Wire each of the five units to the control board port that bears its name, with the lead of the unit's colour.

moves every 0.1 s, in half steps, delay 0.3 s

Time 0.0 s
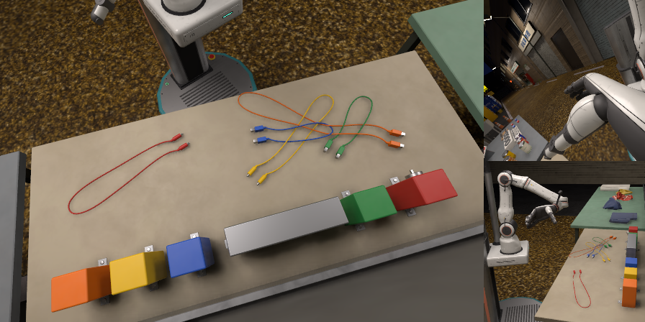C571 R419580370420532450446494584136t521485675i530648677m506649678r482650673l460647646e445523457

hold
Ri499500500m500498500
Ri497500500m500473498r500485502l500497502
Ri494500500m501437479r501441491l502469509
Ri493500499m502423446r502416458l509424494
Rm503444439r503429424l511414454
Rm502477456r501467434l506445432
Rm501495483r501494465l502484452
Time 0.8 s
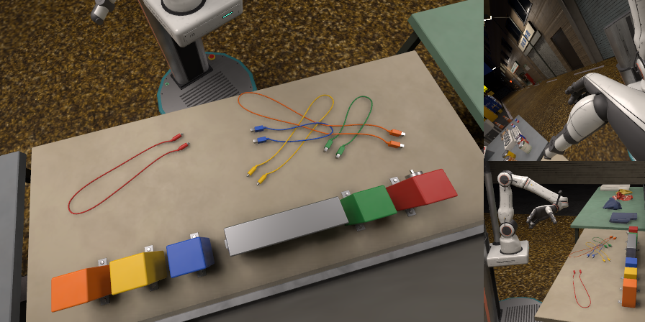C571 R419580370420532450445494584110t521484675i524647677m507585655r483589661l464609655e445523457

Rm500498491l499502479
Rm500500494r501500497l501502495
Rr501501498l501501496 B505499500
Rl501500497 B518496500
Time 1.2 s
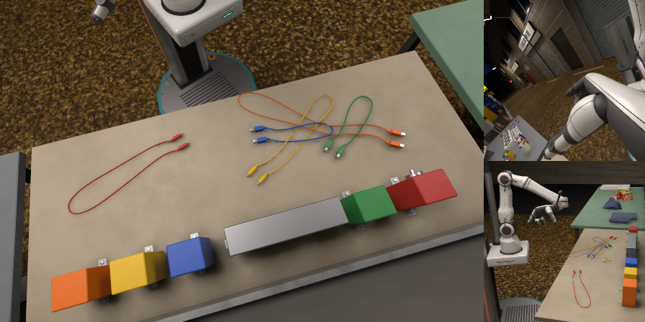C571 R419580370420532450446494584097t521484675i522643678m509562610r485557596l469554590e445523457

R501500497 B532492500
B539490500
B535491500
B524495500
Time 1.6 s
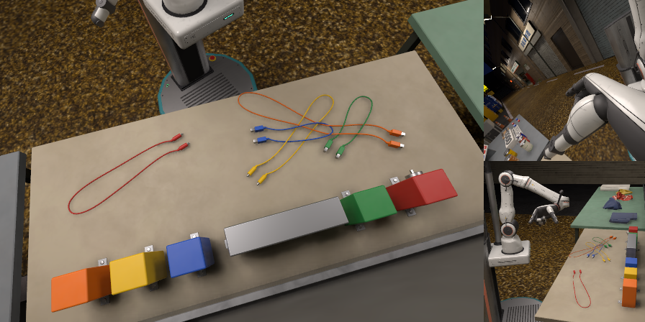C571 R421580367420532449445494583097t521484675i522643678m509562606r486557594l470555585e446523455

hold
hold
hold
hold
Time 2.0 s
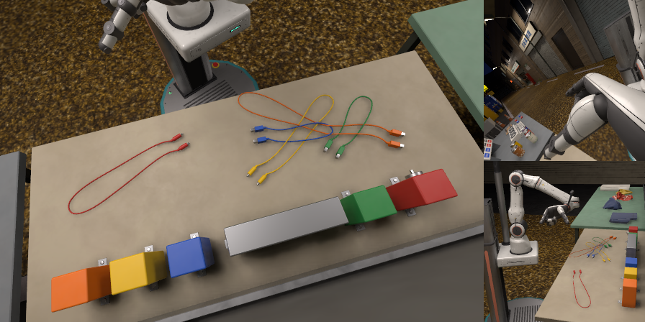C571 R427581352419532450446493584097t521484675i522643678m509562606r486557594l470555585e453523440

hold
hold
hold
R521494492502500496500t500502501i499500500
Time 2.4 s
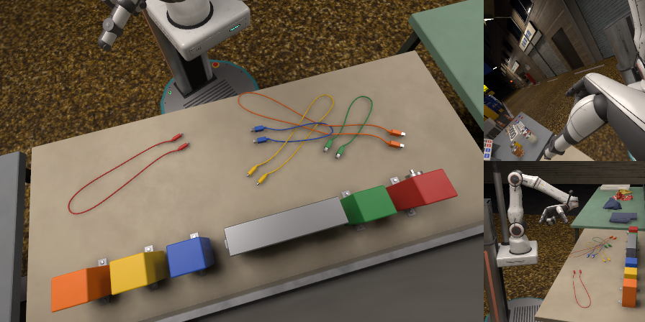C571 R426580354420532450445494584097t521484675i522643678m509562606r486557594l470555585e452523441

R545488482504498491500t500507501i499495500
R569482471504496483500t500511501i500490500
R582478466505496481500t500514501i500489500
R590476463505496478500i500490500
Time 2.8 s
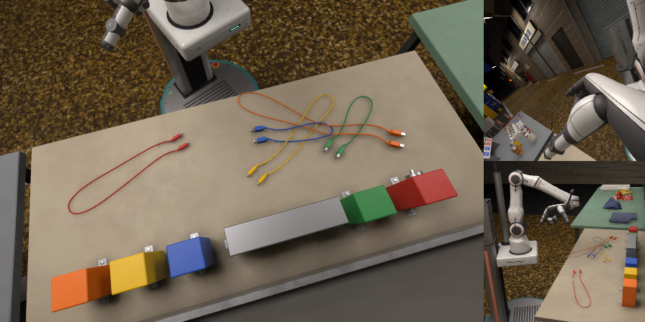C571 R431579352421535450445494583095t521486676i521641678m509562606r486557594l470555585e454523439

R591480460506494475500i500489500
R591488460506494475500t500503498i500489500
R590496463504494476500t500508500i500490500
R590506463504494476500t500511500i500489498
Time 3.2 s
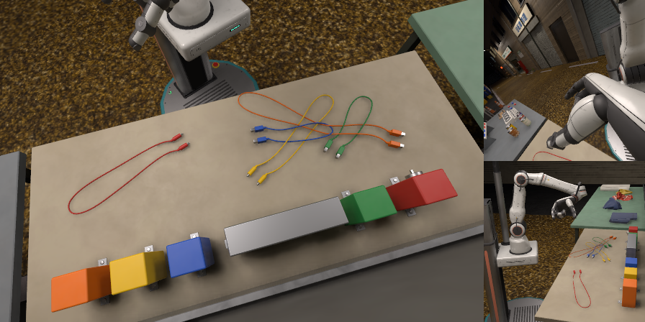C571 R449576345428548450443499582073t522501678i521629678m509562606r486557594l470555585e458524434

R588518464505492478500t500511500i500489492
R584534465505492481500t500510500i501488484
R579546468505492481500t500509499i502489481
R572556472506492482500t500509494i502490487
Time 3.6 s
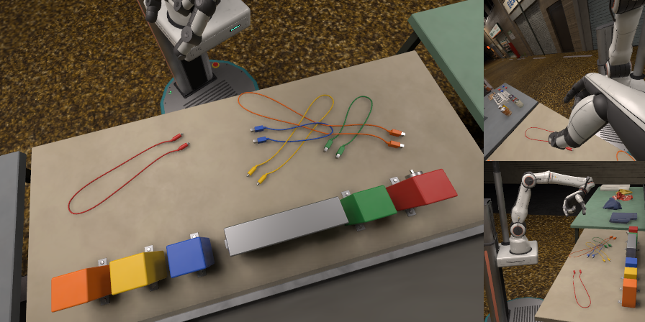C571 R472578336441564450440507580054t522511677i521611675m509562606r486557594l470555585e468528422

R568562472507492484500t500510486i502490494
R561568474506490487500t500510483i501492499
R560574475507490489500t501508484
R559578478508492490500t502510491
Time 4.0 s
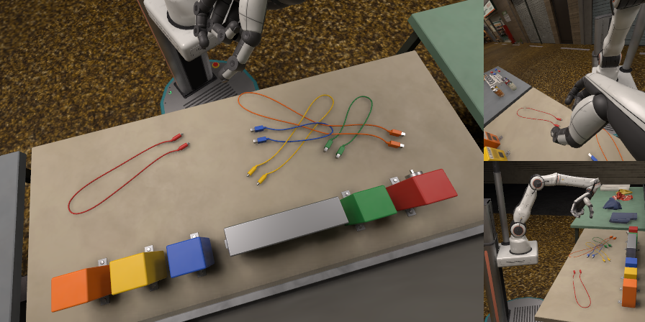C571 R489591329451572452438510578035t522524671i524597657m509562606r486557594l470555585e477534414

R557580479509492492500t502510496
R555580478509492495500t499499502
R552580477509492495500t499501501i501493497m500500498r500500498l500501498
R552584477510492496500t500501499i500499500m500500499r499500500l501500500
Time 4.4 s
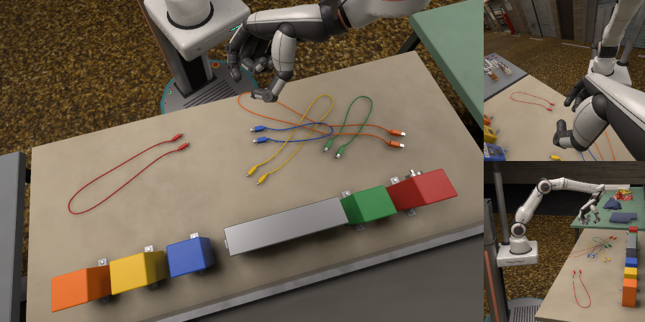C571 R501606324457577454436509576022t524534656i524592657m509562606r486557594l470555585e484540407

R552584477510492496500t501506497i500497499
R553584479510494496500t501505498i499503501m500500501r500500501
R552582477510494496500m500500501
R546572479510494496500
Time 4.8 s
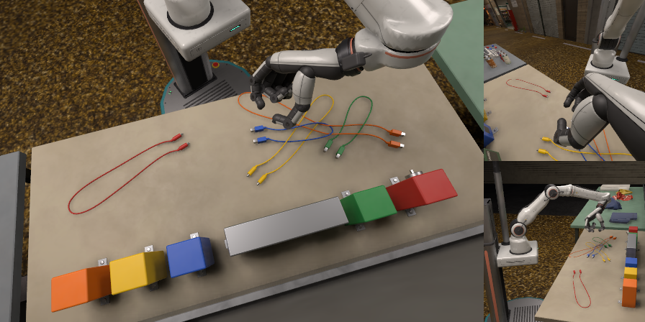C571 R515627319460582458432504573016t523538655i525590656m509562604r486557593l470555584e496555397

R539560483509494495500
R527546486504496495500
R518532491502498496500
R509516495502498496500
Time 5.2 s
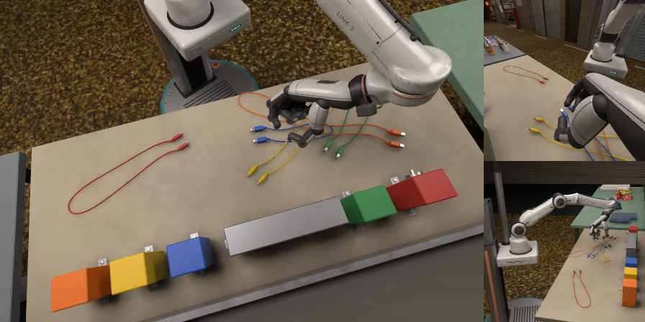C571 R525642315462585463431500572014t524541654i524591656m509562605r486557593l470555584e503568391

hold
hold
hold
hold
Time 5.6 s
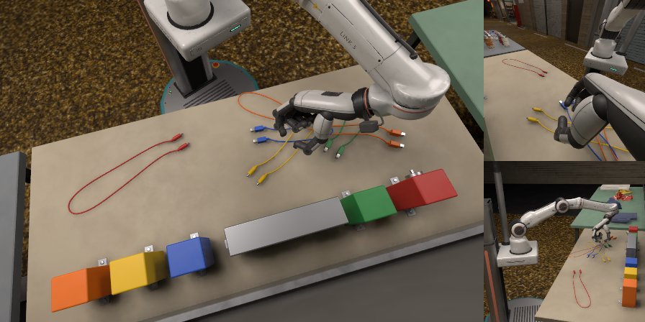C571 R529648313464586465430499571014t524541654i524592656m509562605r486557593l470555584e506577388

hold
hold
R497496502
hold
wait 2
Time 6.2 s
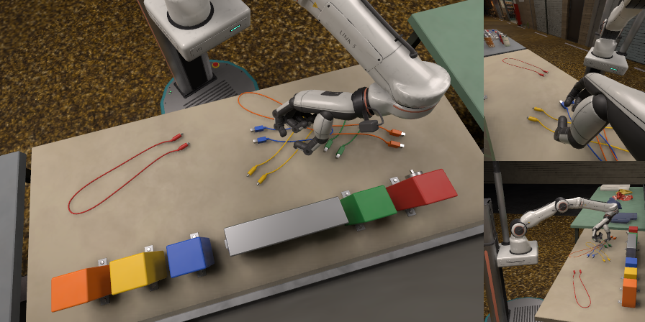C571 R529648313464587465429500571014t524541654i524592656m509562605r486557593l470555584e506577388

R488514491500498500500
R478530480500496500500
R468548471500494500500
R465552465499492498500
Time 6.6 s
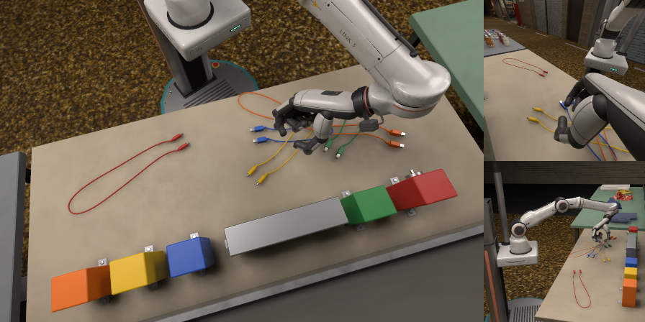C571 R528648313465587465429500571014t524541654i524592656m509562605r486557593l470555584e506577388

R466550467499492498500
R470542471500494500500
R477532479500496500500
R484520486499496498500
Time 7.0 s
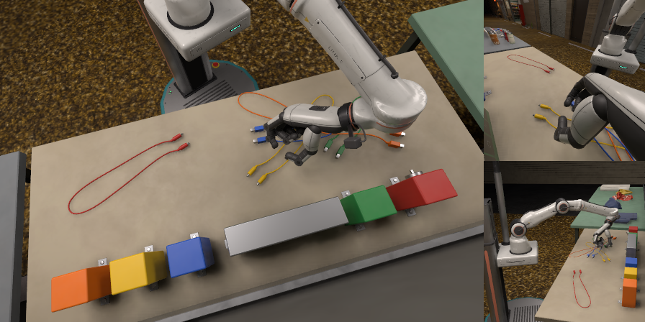C571 R522659306466586463426500567014t524541654i524592656m509562605r486557593l470555584e504579384

R490510495
hold
hold
hold
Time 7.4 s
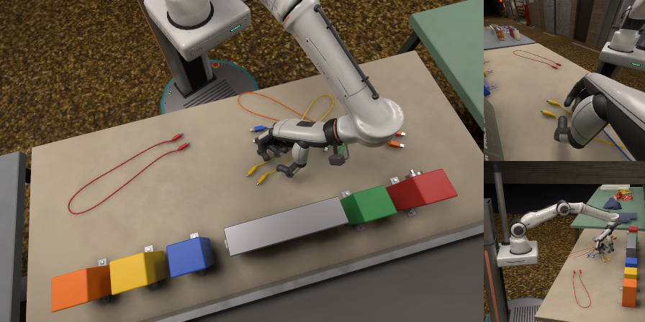C571 R518666302467586462424500565014t524541654i524592656m509562605r486557593l470555584e503581383

hold
R496494490502494503500
R491492477506486506500
R487498468508480509500
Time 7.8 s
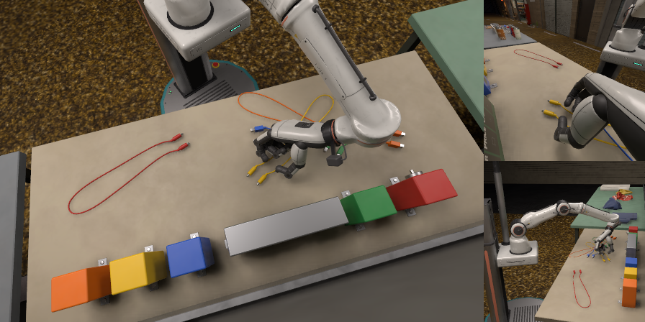C571 R518666302467586462424500565014t524541654i524592656m509562605r486557593l470555584e503581383

R483506466508476514500
R486518473506482510500
R489526483500490504500
R494522490498496501500
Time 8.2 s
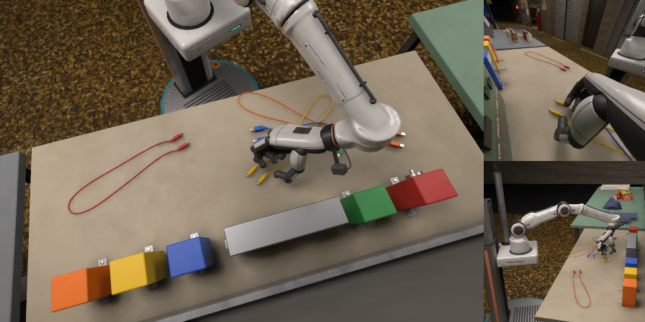C571 R515665295467586462416491553014t524541654i524592656m509562605r486557593l470555584e503585381

R498516497
R503506498
R510502496
R511500495
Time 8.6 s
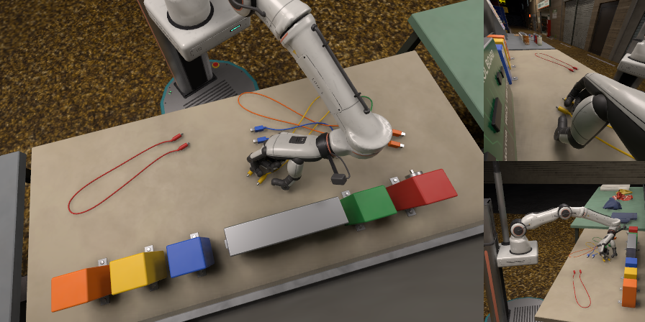C571 R514671292466586462414488550014t524541654i524592656m509562605r486557593l470555584e503589380

R510498494
R510498494
R510500494
R507504496496500493500
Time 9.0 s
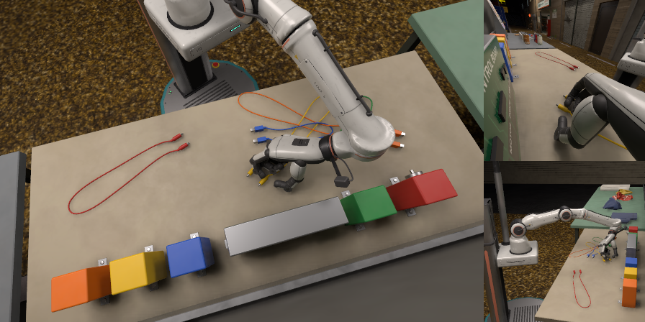C571 R516671291466586462414489550014t524541654i524592656m509562605r486557593l470555584e505594379

R502506499493500488500
R498504501492500486500
R498502501493500488500
R498500501
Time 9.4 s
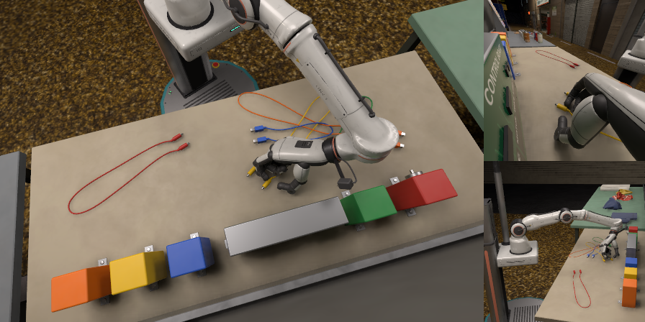C571 R518672290470586459414494550014t524541654i524592656m509562605r486557593l470555584e504593379

R498500501501498497500
Rt500500501
hold
Rt500499501
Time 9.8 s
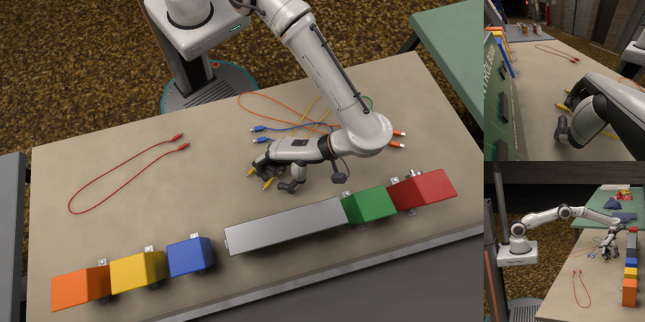C571 R519673290475586456413500550014t524542654i524592656m509562605r486557593l470555584e503587380

R498502501
R498504501
R498506501
R497508502
hold
Rt499498501
Ri500501501
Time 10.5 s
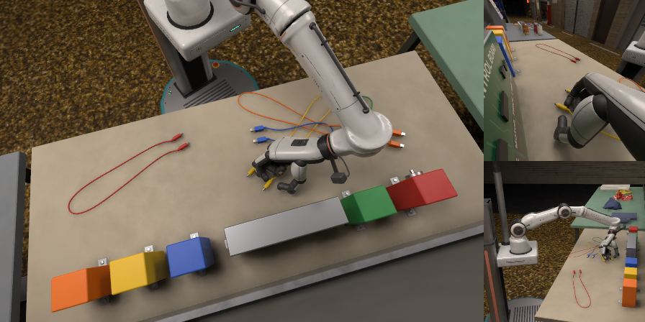C571 R519673290475586456413500550013t525542654i524592656m509562605r486557593l470555584e503587380

hold
Rt499501501i500498501
R495506496t499504501i500496501
R493506493
Ri500495500
Rt499502500i500495500
hold
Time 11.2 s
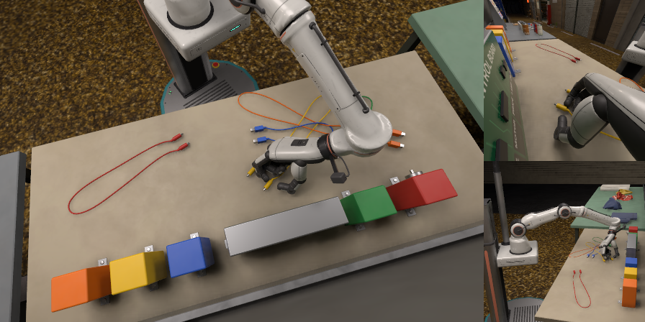C571 R519673289475587456413500550011t525543654i525590656m509562605r486557593l470555584e503587380

Rt499502500i500495500
R494506501t499503501i500496501
R493504504i500496501
R489494521t499503501i500496501
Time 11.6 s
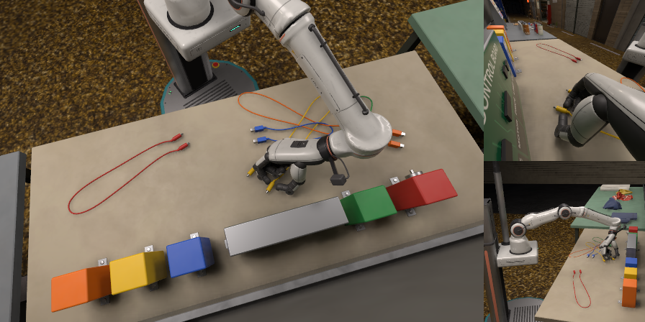C571 R519673288475587456413500550005t525547654i525584656m509562605r486557593l470555584e503588380

R486476539t499504500i500495500
R486444546500498500500t499499500i500497500
R486416542500496500500t501509495i502490494m500500498r500500498l500501499
R474410523501492502500t503519490i504482488m500500496r500500496l500500496
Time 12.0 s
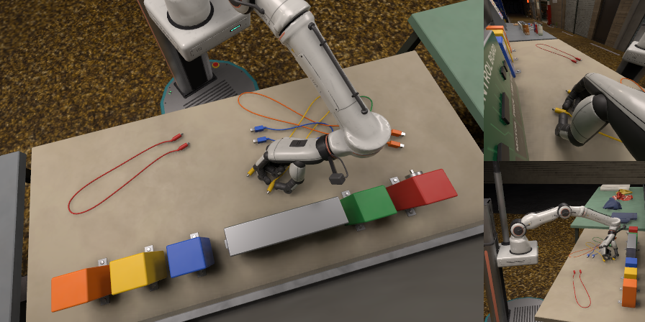C571 R517672291475587457413500550000t524550655i526580658m509562605r486557593l470555584e502581382

R456416501501488502500t504526486i506476483m500500495r500500496l501500496
R429438485503484501500i505477485m500500495r500500496l501501496
R409460479502482499500t504526485i506476484m500500495r500500496l501501496
R400476475500482500500m500500496r500501496
